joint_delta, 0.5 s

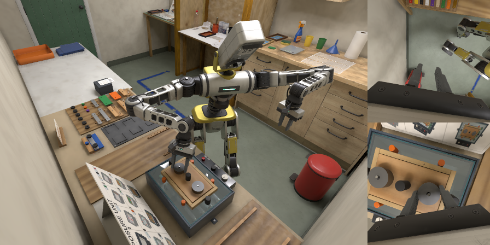R joints 82 71 -81 122 -111 90 82, 425 -325 120, 29 -18 -94, -53 -85 0, 51. L joints 122 64 -104 129 -70 93 -5, 323 232 203, 0 -1 -100, -93 -37 0, 32. Torso joints 383. Base. Camera 1025 -426 888, -76 15 -64, 19 98 1

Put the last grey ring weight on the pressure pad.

R506499505503507509502510
